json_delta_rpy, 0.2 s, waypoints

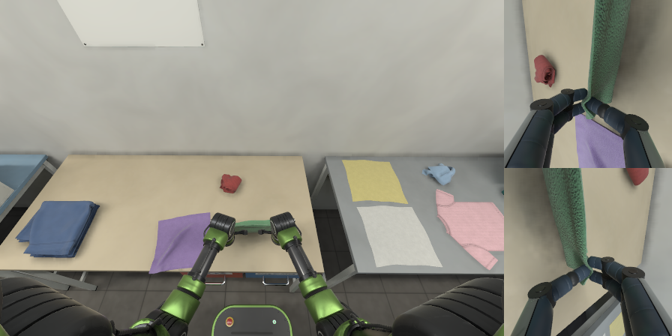R 498 -112 873, 64 -1 -77, 77 2 64, 0, tips 0 -6 141, 12 8 145, -12 7 144. L 494 103 873, 64 0 -77, -77 -2 -64, 0, tips 0 6 141, 12 -9 145, -12 -9 144. Base. Head 0 52. Camera 108 0 1797, 62 0 -78, 0 -100 0

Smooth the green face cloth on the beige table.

{"right": {"position": {"x": -16.7, "y": 0.0, "z": -16.3}, "rotation": {"roll": 0.0, "pitch": -2.9, "yaw": 0.0}, "thumb": {"thumb_x": 0.0, "thumb_y": 18.3, "thumb_z": -10.1}, "index": {"index_x": 0.0, "index_y": -17.2, "index_z": -8.6}, "middle": {"middle_x": 0.0, "middle_y": -17.8, "middle_z": -9.1}}, "left": {"position": {"x": -16.7, "y": 0.0, "z": -15.3}, "rotation": {"roll": 0.0, "pitch": -2.9, "yaw": 0.0}, "thumb": {"thumb_x": 0.0, "thumb_y": -17.9, "thumb_z": -9.8}, "index": {"index_x": 0.0, "index_y": 17.3, "index_z": -8.7}, "middle": {"middle_x": 0.0, "middle_y": 17.4, "middle_z": -8.4}}, "head": {"pan": 0.2, "tilt": 0.0}}
